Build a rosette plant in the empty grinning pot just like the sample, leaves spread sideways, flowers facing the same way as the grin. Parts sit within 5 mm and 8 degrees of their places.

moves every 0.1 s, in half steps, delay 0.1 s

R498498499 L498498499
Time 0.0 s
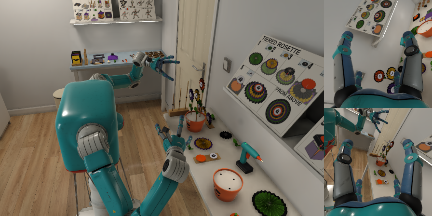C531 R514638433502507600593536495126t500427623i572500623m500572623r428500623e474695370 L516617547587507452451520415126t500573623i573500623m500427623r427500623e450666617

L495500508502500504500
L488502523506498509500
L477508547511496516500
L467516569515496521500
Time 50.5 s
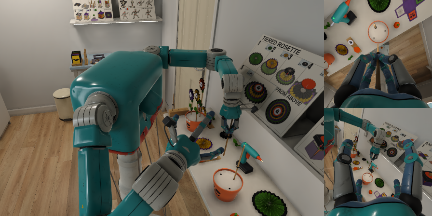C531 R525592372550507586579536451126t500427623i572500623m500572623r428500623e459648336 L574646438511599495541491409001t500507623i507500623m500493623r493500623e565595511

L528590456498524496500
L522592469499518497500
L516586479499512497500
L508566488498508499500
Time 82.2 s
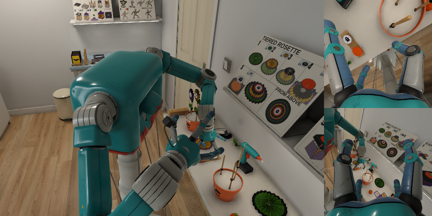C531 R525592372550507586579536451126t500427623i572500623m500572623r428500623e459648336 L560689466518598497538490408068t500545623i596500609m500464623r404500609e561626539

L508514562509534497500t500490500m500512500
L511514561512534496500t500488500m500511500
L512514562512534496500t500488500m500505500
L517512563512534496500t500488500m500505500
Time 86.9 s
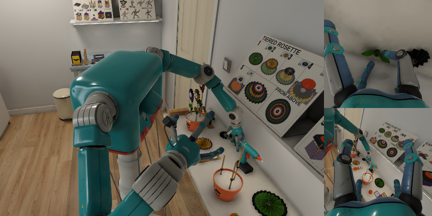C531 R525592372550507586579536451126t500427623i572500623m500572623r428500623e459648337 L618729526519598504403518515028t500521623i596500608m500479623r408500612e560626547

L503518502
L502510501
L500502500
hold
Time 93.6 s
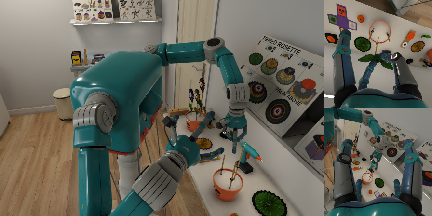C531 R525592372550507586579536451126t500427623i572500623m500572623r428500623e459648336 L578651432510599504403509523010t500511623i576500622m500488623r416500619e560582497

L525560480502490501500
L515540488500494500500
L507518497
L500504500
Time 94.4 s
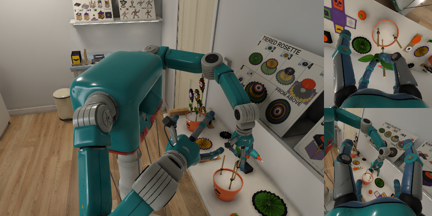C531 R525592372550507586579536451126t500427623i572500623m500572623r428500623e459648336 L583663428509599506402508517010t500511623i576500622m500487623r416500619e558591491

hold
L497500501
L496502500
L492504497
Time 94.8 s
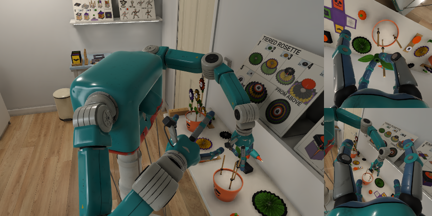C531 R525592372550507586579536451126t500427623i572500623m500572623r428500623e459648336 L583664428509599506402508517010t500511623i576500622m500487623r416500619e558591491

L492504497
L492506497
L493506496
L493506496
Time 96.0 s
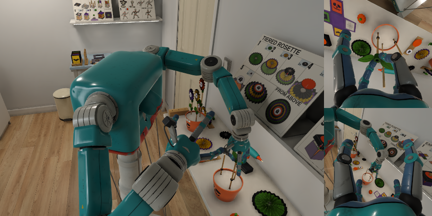C531 R525592372550507586579536451126t500427623i572500623m500572623r428500623e459648336 L580669426509599506402508517010t500511623i576500622m500487623r416500619e557594490

L499506502
L500504500
hold
hold
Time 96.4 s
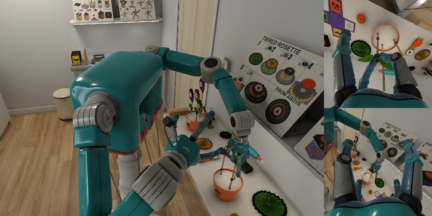C531 R525592372550507586579536451126t500427623i572500623m500572623r428500623e459648336 L580671426509599506402508517010t500511623i576500622m500487623r416500619e557595489

hold
hold
L497496501
hold
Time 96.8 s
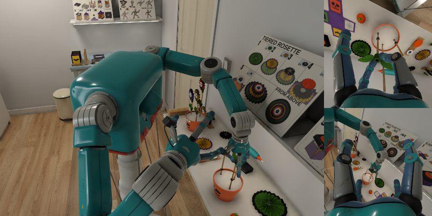C531 R525592372550507586579536451126t500427623i572500623m500572623r428500623e459648336 L580671426509599506402508517010t500511623i576500622m500487623r416500619e557595489

L497496501
hold
hold
hold
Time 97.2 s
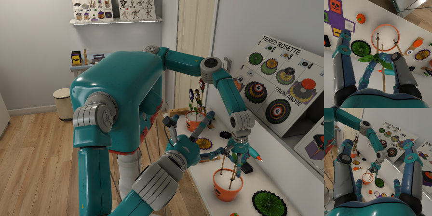C531 R525592372550507586579536451126t500427623i572500623m500572623r428500623e459648336 L580671426509599506402508517010t500511623i576500622m500487623r416500619e557595490

L497516501
L497536501501498498500
L497546501
L499546502
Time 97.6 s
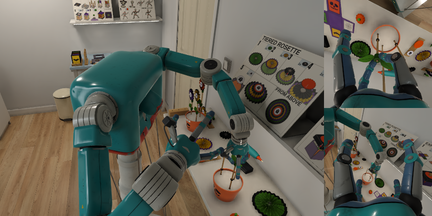C531 R525592372550507586579536451126t500427623i572500623m500572623r428500623e459648336 L580676426510599507402509516010t500511623i576500622m500487623r416500619e556599488

L499546502499500497500
L497548501499498497500
L498542499
L498534499
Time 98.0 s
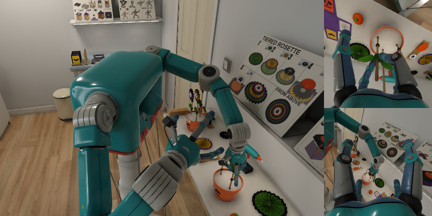C531 R525592372550507586579536451126t500427623i572500623m500572623r428500623e459648336 L580686426511599507402510515010t500511623i576500622m500487623r416500619e553606486

L499518502
L497504501
hold
hold
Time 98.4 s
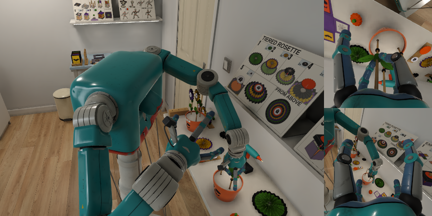C531 R525592372550507586579536451126t500427623i572500623m500572623r428500623e459648336 L580690426511599507402510515010t500511623i576500622m500487623r416500619e553608486

Lt500497499m500505498
Lt500499500m500501500r499500500
Lt500501500m500498500
Lt500502500m500497500
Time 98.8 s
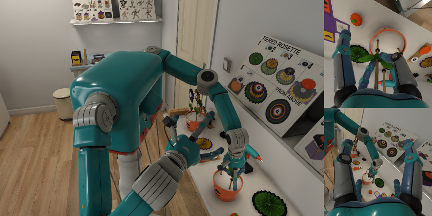C531 R525592372550507586579536451126t500427623i572500623m500572623r428500623e459648336 L580690426511599507402510515012t500512623i576500622m500487623r416500618e553608486

Lt500504499m500496499
Lt500506500i506500497m500495500r497500498
Li511500493r492500495
Li514500491m500497500r491500494
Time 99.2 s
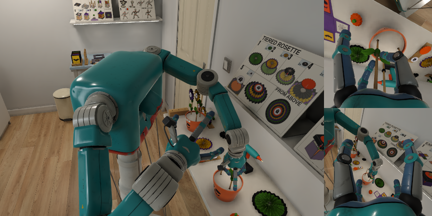C531 R525592372550507586579536451126t500427623i572500623m500572623r428500623e459648336 L580690426511599507402510515022t500517623i579500620m500482623r415500617e553608486

Lt500502500i513500491
Lr496500496
Li506500495r495500496
hold
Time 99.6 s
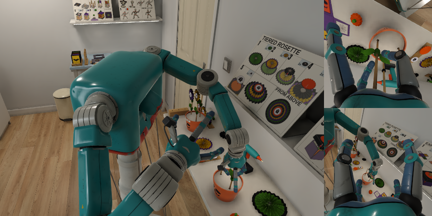C531 R525592372550507586579536451126t500427623i572500623m500572623r428500623e459648336 L580690426511599507402510515026t500520623i593500611m500480623r407500612e553608486

hold
Lt500499500m500501500
L496498500t500495500i501500499m500505500
L494498498
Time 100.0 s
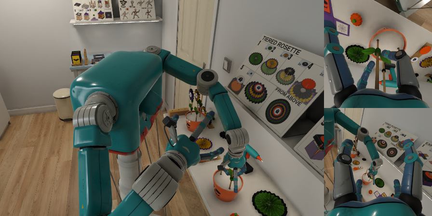C531 R525592372550507586579536451126t500427623i572500623m500572623r428500623e459648336 L580690426511599507402510515025t500519623i596500609m500481623r404500608e553608486

L494498498t500495500m500505500
L496496500t500495500m500505500
Lt500495500m500505500
Lt500495500m500505500
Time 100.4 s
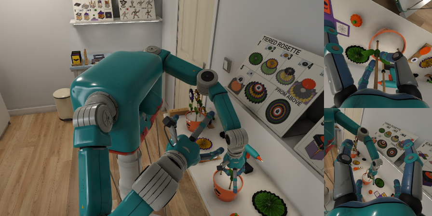C531 R525592372550507586579536451126t500427623i572500623m500572623r428500623e459648336 L579690426511599507402510515014t500514623i596500608m500486623r404500608e553608486

Lt500495500m500506500
Lt500495500m500506500
Lt500495500m500506500
Lt500498499m500504498
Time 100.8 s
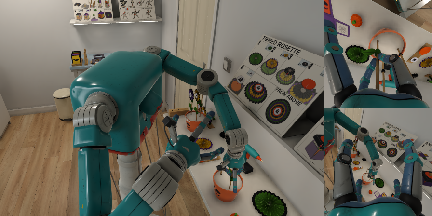C531 R525592372550507586579536451126t500427623i572500623m500572623r428500623e459648336 L579690426511599507402510515003t500508624i596500608m500491624r404500608e553608486

Lt500495496i497500503m500510494r502500502
Lt500494495i495500504m500512492r505500505
Li495500504m500510493r506500505
Lt500492496i495500504m500511494r506500505
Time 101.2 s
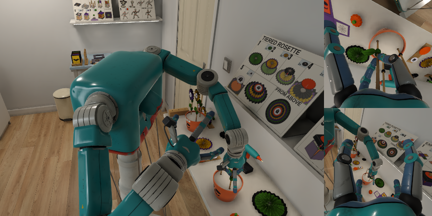C531 R525592372550507586579536451126t500427623i572500623m500572623r428500623e459648336 L579690426511599507402510515001t500508623i594500610m500493623r405500610e553608486

Li495500504r505500504
Li495500504r505500504
Li494500504r505500503
Li494500504
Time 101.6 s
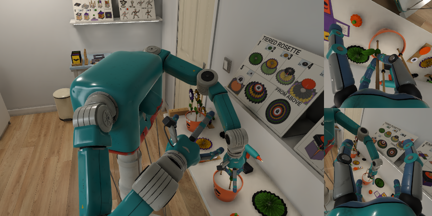C531 R525592372550507586579536451126t500427623i572500623m500572623r428500623e459648336 L579690426511599507402510515001t500507623i588500615m500492624r412500615e553608486

Li494500503r502500501
Li494500503r504500502
Li495500503r505500503
L499498502500496500500i495500503r505500503
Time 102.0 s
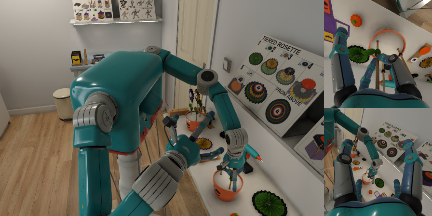C531 R525592372550507586579536451126t500427623i572500623m500572623r428500623e459648336 L579690426511599507402510515001t500507623i580500620m500492624r417500618e553608486

L499498502500490500500
L498498499500488500500
L498496499500488500500
L499496502500490500500
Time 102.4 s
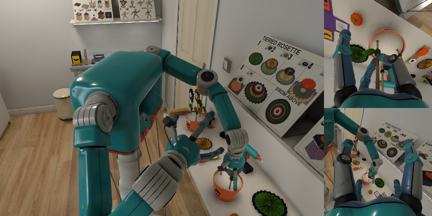C531 R525592372550507586579536451126t500427623i572500623m500572623r428500623e459648336 L579690426511599507401510509001t500507623i576500622m500492624r421500621e552608485

hold
hold
hold
L498498499t500496498m500506497
Lt500501500m500501500
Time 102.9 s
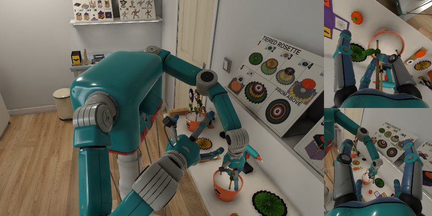C531 R525592372550507586579536451126t500427623i572500623m500572623r428500623e459648336 L579690426510599508401510505001t500507623i576500622m500492624r421500621e552608485

L497498501t500502500m500499500
Lt500503500m500497500
Lt500503500m500496500
Lt500507500i506500497m500492500r495500497
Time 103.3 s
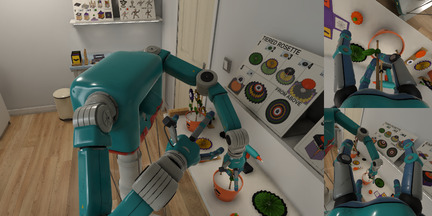C531 R525592372550507586579536451126t500427623i572500623m500572623r428500623e459648336 L579690426510599508401510505005t500509623i576500622m500491624r421500621e552608485

Lt500509500i511500494m500490499r490500494
Lt500508500i514500491r487500491
Li511500492m500495500r489500492
hold
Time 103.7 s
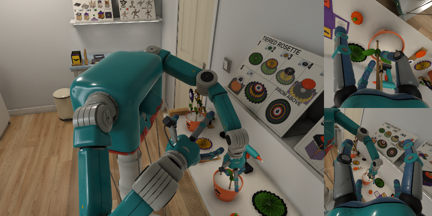C531 R525592372550507586579536451126t500427623i572500623m500572623r428500623e459648336 L579690426510599508401510505024t500519623i588500616m500481623r411500615e552608485

Li505500496r495500496
Lr497500497
Lr498500498
hold
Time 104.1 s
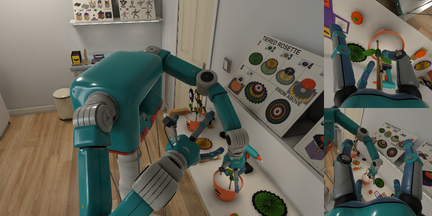C531 R525592372550507586579536451126t500427623i572500623m500572623r428500623e459648336 L579690426510599508401510505027t500520623i590500614m500480623r405500610e552608485

Li503500497
L497484501i503500497r499500499
L497462501
L500438500i504500497
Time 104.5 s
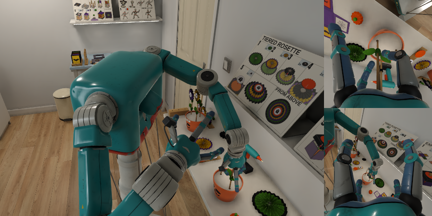C531 R525592372550507586579536451126t500427623i572500623m500572623r428500623e459648336 L579688426510599508401510506027t500520623i590500614m500480623r404500609e552607485

L500420500
L497414498497500498500i503500497
L493418493493500496500i503500497
L485438483485502493500i503500497
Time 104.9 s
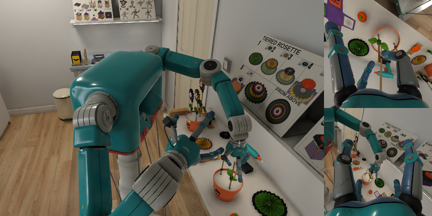C531 R525592372550507586579536451126t500427623i572500623m500572623r428500623e459648336 L579670425512599505401512505027t500520623i592500612m500480623r404500608e556594489

L476464468476502489500e508462517
L472484458468504487500e506470516
L470492457466504486500e506482513
L471494460466504486500i502500498
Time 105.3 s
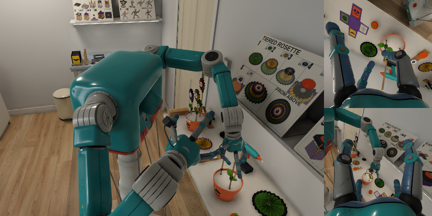C531 R525592372550507586579536451126t500427623i572500623m500572623r428500623e459648336 L574665417521597484403522504027t500520623i592500612m500480623r404500608e558587493

L473494464465504485500
L477494466464504486500
L476496468465506487500i505500496
L478496467466506486500
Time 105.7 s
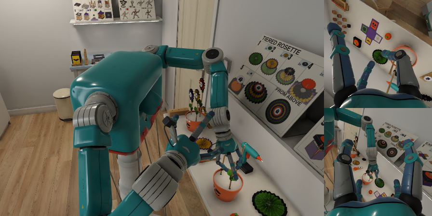C531 R525592372550507586579536451126t500427623i572500623m500572623r428500623e459648336 L569665408530587460405532500027t500520623i592500613m500480623r404500608e559586495

L480496468466506486500
L483498468466506486500
L486496467468506487500
L486496467474506488500
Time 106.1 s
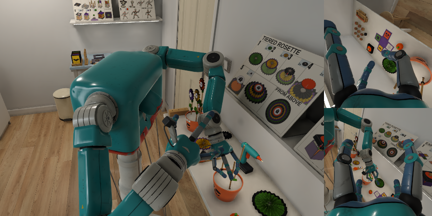C531 R525592372550507586579536451126t500427623i572500623m500572623r428500623e459648336 L565664401535571439409541495027t500520623i596500609m500480623r404500608e560593497

L488496471482504491500
L491496480487502494500
hold
hold
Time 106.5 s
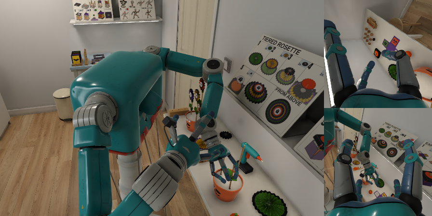C531 R525592372550507586579536451126t500427623i572500623m500572623r428500623e459648336 L564664396537563432411544493027t500520623i596500609m500480623r404500608e560599496

hold
hold
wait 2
B500500495
B500500487
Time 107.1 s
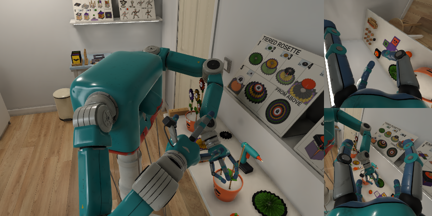C531 R525592372550507586579536451126t500427623i572500623m500572623r428500623e458648336 L564664396537563432411544493027t500520623i596500609m500480623r404500608e560599496

B500500477
B500499467
L494496498 B500498459
R497498498 B500497451
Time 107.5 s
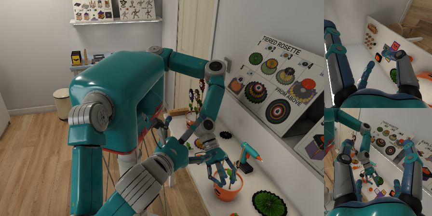C531 R516592368558507581575536444126t500427623i572500623m500572623r428500623e447648338 L557663388531563429410545501027t500520623i596500609m500480623r404500608e563599488

B500496444
B500494437
B500492432
B500490428
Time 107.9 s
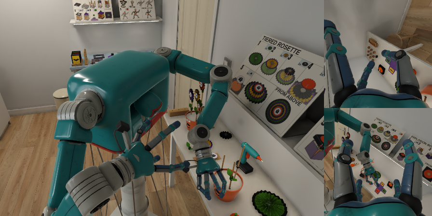C531 R498592361571507570563536431126t500427623i572500623m500572623r428500623e425648344 L542663374517563424412545517027t500520623i596500609m500480623r404500608e566599471

L498498499500502500500 B501488425
R497498501 B501486422
B501483424
B501481424
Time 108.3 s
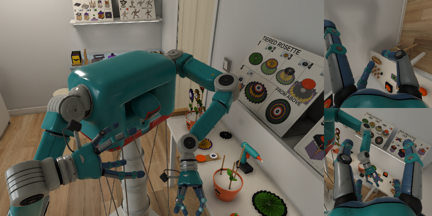C531 R477592357584507553548536420126t500427623i572500623m500572623r428500623e405648354 L522663360500563422418545535027t500520623i596500609m500480623r404500608e566599454

B501478425
B500476429
L500498500 B500473432
B500471434
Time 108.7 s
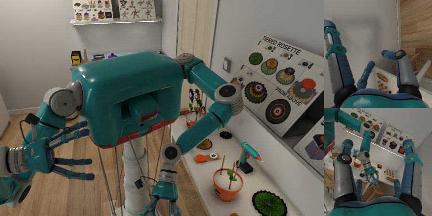C531 R450592358595507529524536410126t500427623i572500623m500572623r428500623e377648377 L495664349480563425430544556027t500520623i596500609m500480623r404500608e561599425

B499468441
B499465453
B498463456
B498461464
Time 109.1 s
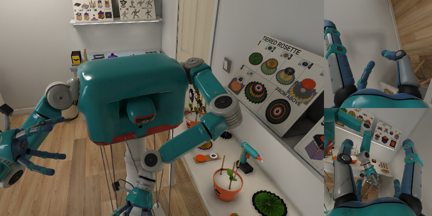C531 R431592362599507510506536407126t500427623i572500623m500572623r428500623e364648395 L473664345465563430443544569027t500520623i596500609m500480623r404500608e553599406

R500498500 L502498501 B498459474
B497458479
L503498499500498500500 B496457489
R502496501 B496456492
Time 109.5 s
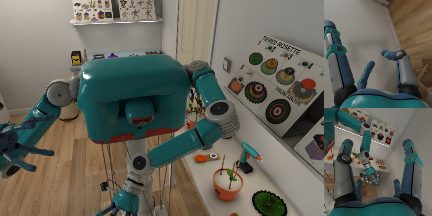C531 R425593364600507503500536407126t500427623i572500623m500572623r428500623e360648402 L466664344461563433447544572027t500520623i596500609m500480623r404500608e550599400

B494456493
B487456501
B475457499
B464459502
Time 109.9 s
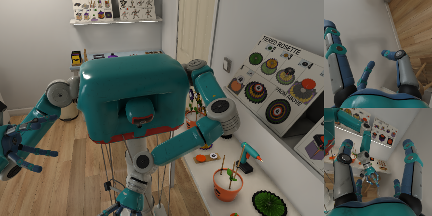C531 R429593365599508508505537407126t500427623i572500623m500572623r428500623e361648401 L471664348465563431443544569027t500520623i596500609m500480623r404500608e551599409

B453460508
R497496508 B444462515
B438464521
L502498501 B434466523
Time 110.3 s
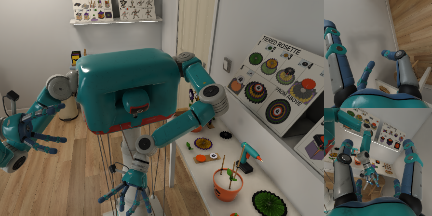C531 R430592384598507519515536408126t500427623i572500623m500572623r428500623e360648410 L474663370472563427436545563027t500520623i596500609m500480623r404500608e547599438

R501498498 L502498501 B432469525
B434471524
B437474522
B444476518
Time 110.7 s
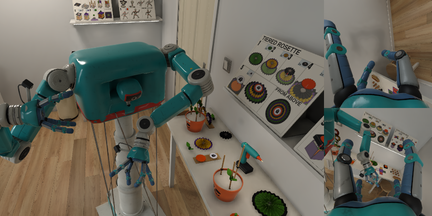C531 R430592404595507531527536411126t500427623i572500623m500572623r428500623e358648421 L476663397482563424429545554027t500520623i596500609m500480623r404500608e540599473

B453478512
B464479504
R499500497 B476480494
hold
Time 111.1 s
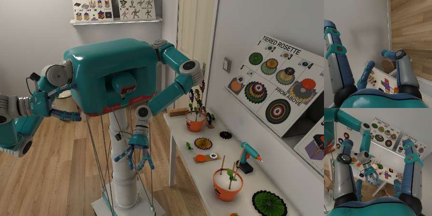C531 R430592414592507537533536413126t500427623i572500623m500572623r428500623e357648426 L476663410487563423425545549027t500520623i596500609m500480623r404500608e535599490

L500500496
hold
hold
hold
